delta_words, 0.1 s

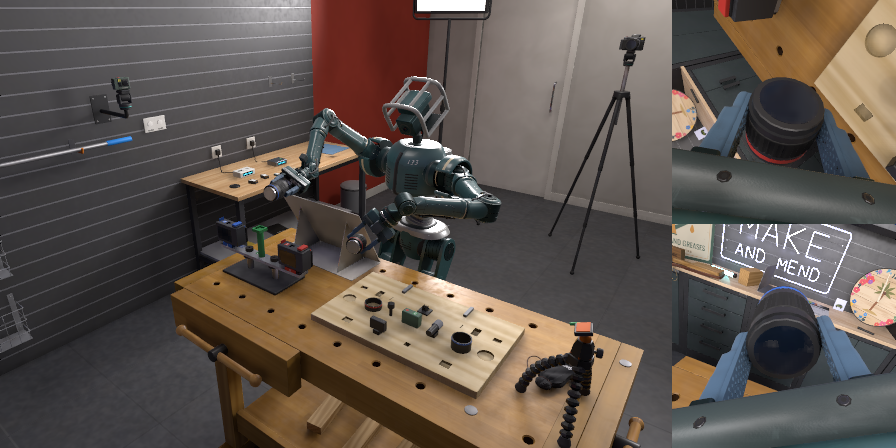R -205 578 1635, -45 1 -89, -78 -50 39, 57. L 65 714 1461, -74 67 2, 63 71 -32, 57. Base. Camera 969, 0 40 92, 100 1 0

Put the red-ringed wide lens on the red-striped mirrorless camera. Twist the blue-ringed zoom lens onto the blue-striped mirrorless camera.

R right 1 up 1 tipaway 0 close 10 L right 1 up 1 tipaway 0 close 10 B495468473
